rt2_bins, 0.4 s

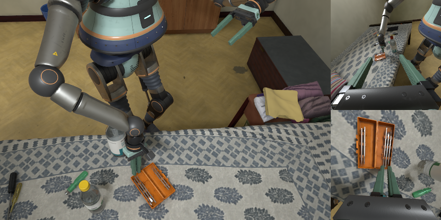R 416 -376 60, 14 -20 -97, -20 -96 17, 9. L 434 77 442, -20 -87 -45, -94 30 -18, 80. Camera 730 -609 896, -39 50 -77, 76 64 3

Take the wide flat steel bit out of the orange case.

0 128 126 115 123 112 133 225 128 128 128 128 128 128 0
